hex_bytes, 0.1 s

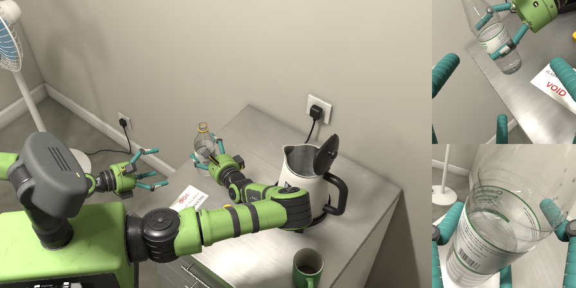R -85 1262 1050, -47 20 86, 36 -85 39, 87. L -219 1227 952, 89 21 41, 42 0 -91, 102. Camera 1340, -3 76 65, 100 4 0

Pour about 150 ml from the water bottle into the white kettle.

8008008008008008003CD800800800800800800000
